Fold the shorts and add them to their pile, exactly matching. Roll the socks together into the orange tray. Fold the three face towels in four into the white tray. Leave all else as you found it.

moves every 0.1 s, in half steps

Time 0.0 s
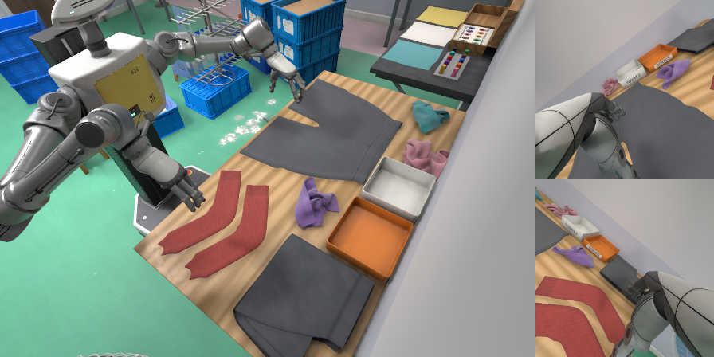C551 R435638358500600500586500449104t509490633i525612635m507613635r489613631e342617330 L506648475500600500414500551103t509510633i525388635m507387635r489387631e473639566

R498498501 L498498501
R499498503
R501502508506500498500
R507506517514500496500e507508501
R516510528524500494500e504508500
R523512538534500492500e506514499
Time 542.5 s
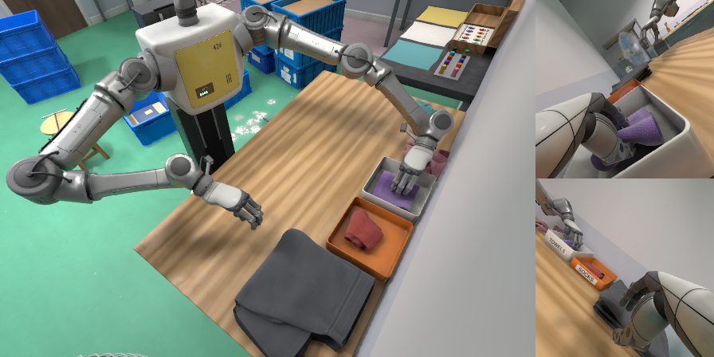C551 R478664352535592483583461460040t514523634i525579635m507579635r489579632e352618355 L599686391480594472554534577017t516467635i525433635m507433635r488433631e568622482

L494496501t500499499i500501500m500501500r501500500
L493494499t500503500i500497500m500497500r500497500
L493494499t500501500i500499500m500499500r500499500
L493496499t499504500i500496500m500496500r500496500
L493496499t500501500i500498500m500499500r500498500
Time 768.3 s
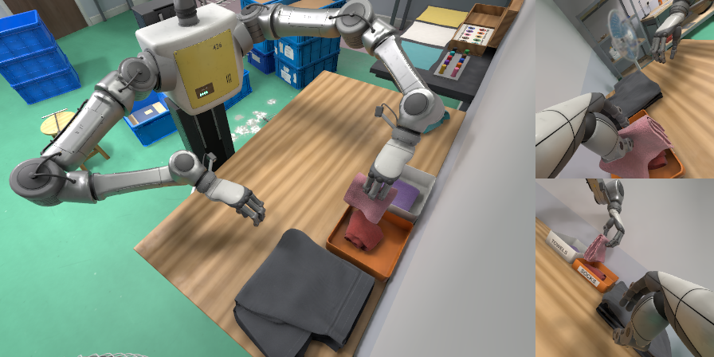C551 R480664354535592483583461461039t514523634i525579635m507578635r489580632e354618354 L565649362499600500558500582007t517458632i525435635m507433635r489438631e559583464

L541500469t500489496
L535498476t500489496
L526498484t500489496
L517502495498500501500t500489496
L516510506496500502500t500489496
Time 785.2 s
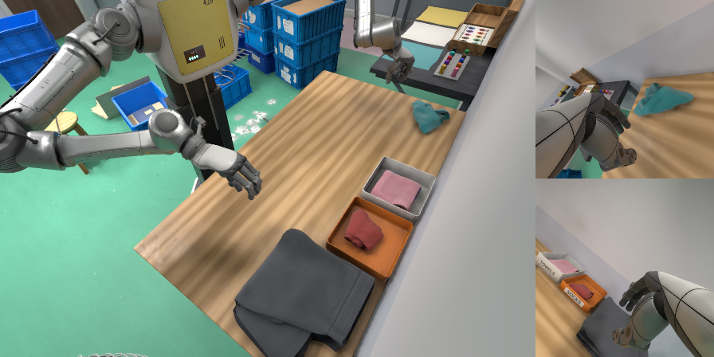C551 R480632355535592483583461461039t514523634i525579635m507578635r489580632e355586354 L616653500495599512406500467035t514475634i525423635m507423635r488423631e569549553

L498498501
hold
L500500500500502500500t500501500i500499500m500499500r500499500
L506502493498506501500
L514504487497512499500t500502500i500499500m500499500r500498500
L521508482496518500500i500498500m500498500
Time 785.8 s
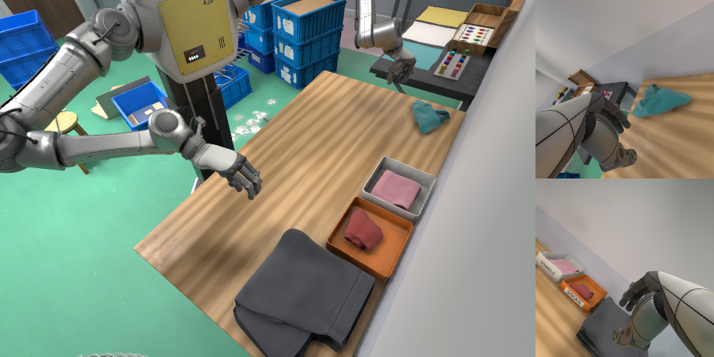C551 R480632355535592483583461461039t514523634i525579635m507578635r489580632e355586354 L618654499496599512405500469037t514476634i525423635m507422635r488422631e569550552

L525512478494522501500
L530512474493524499500t500502500i500498500m500498500r500498500
L534514472493526499500
L536516472491528500500t500503500i500498500m500498500r500498500e508512483
L537516469491530500500t500502500i500499500e508508479
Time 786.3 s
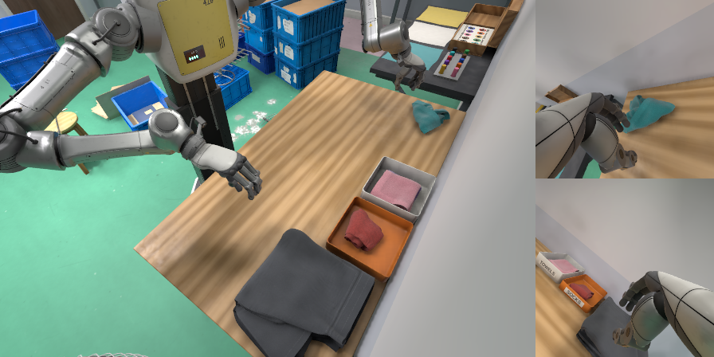C551 R480632355535592483583461461039t514523634i525579635m507578635r489580632e355586354 L627658491498600507400498492042t514478634i525420635m507420635r488419631e571552550

L538516466490530498500t500502500i500498500m500498500r500498500
L538518466490530498500
L536520467493530499500t500502500i500498500m500498500r500498500
L537520469493530499500
L533520470495526498500t500503500i500498500m500498500r500498500
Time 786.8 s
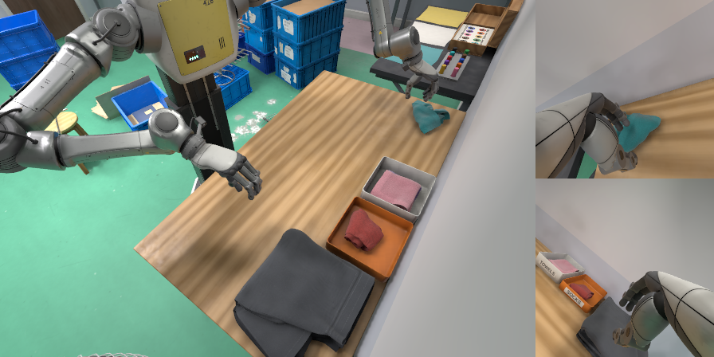C551 R480632355535592483583461461039t514523634i525579635m507578635r489580632e355586354 L637664482499600501402499519047t513481634i525417635m507417635r488417631e573557544

L530520474495524498500t500501500
L527522473497524497500t500502500i500498500m500498500r500498500
L525526476497524497500
L525530476498524496500
L525532478499522498500t500501500i500499500r500499500
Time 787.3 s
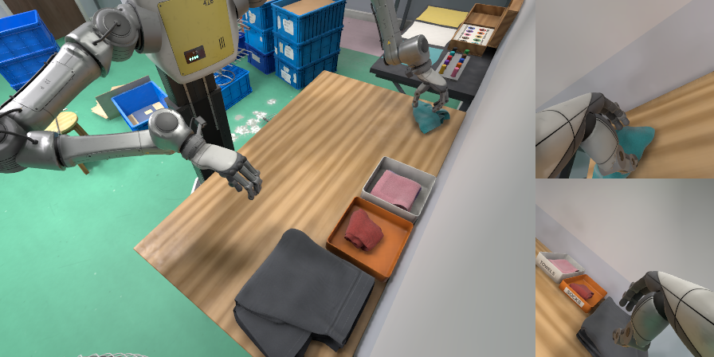C551 R480632355535592483583461461039t514523634i525579635m507578635r489580632e355586354 L645671475500600499408501540052t513483634i525415635m507415635r488415631e575565538

L523532477499522498500t500501500m500499500
L519530479499520498500t500501500i500499500r500499500
L515526485499516498500t500501500i500499500r500499500
L510518489497512499500t500501500
L506508493
